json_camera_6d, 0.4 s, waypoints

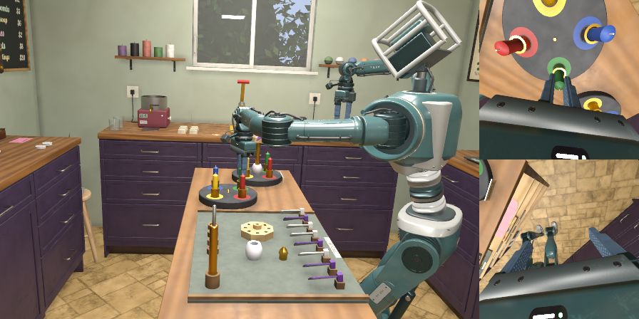R 445 -179 1734, -4 97 24, 58 -17 80, 110. L 7 47 1454, -5 97 24, -46 -24 86, 16. Base. Camera 1368, 4 -97 -24
{"right": {"position": [0.445, -0.179, 1.734], "rotation": [-0.813, -0.174, 0.556, 0.581, -0.174, 0.795], "gripper": 0.110}, "left": {"position": [0.007, 0.047, 1.454], "rotation": [-0.886, 0.069, -0.459, -0.461, -0.237, 0.855], "gripper": 0.016}, "base": [0.000, 0.000, 0.000]}

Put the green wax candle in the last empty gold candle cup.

{"right": {"position": [0.445, -0.179, 1.733], "rotation": [-0.813, -0.174, 0.556, 0.581, -0.174, 0.795], "gripper": 0.110}, "left": {"position": [0.007, 0.048, 1.454], "rotation": [-0.886, 0.069, -0.459, -0.462, -0.235, 0.855], "gripper": 0.031}, "base": [0.000, 0.000, 0.000]}
